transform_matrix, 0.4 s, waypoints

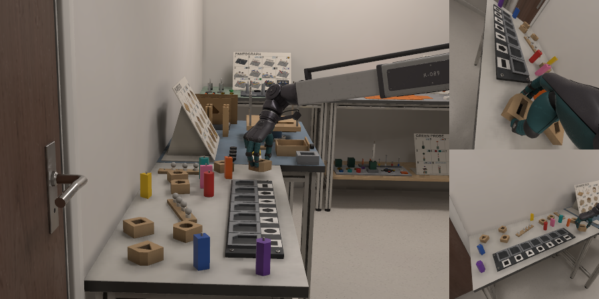R 596 -481 51, 0 0 -100, 73 69 0, 49, tips 15 14 122, 24 78 123, 6 78 123, -9 29 70, -16 30 60. Base. Camera 933 1362 504, -12 -97 -22, -99 12 2
matrix: -0.685 0.728 0.003 0.596 0.728 0.685 -0.004 -0.481 -0.005 -0.001 -1.000 0.051; gripper: 0.049; thumb: 0.015 0.014 0.122; index: 0.024 0.078 0.123; middle: 0.006 0.078 0.123; ring: -0.009 0.029 0.070; little: -0.016 0.030 0.060
base: 0.000 0.000 0.000

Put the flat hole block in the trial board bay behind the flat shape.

matrix: -0.256 0.967 -0.002 0.610 0.967 0.255 -0.003 -0.452 -0.002 -0.003 -1.000 0.070; gripper: 0.034; thumb: 0.016 0.033 0.119; index: 0.023 0.068 0.122; middle: 0.006 0.067 0.120; ring: -0.008 0.029 0.064; little: -0.017 0.031 0.058
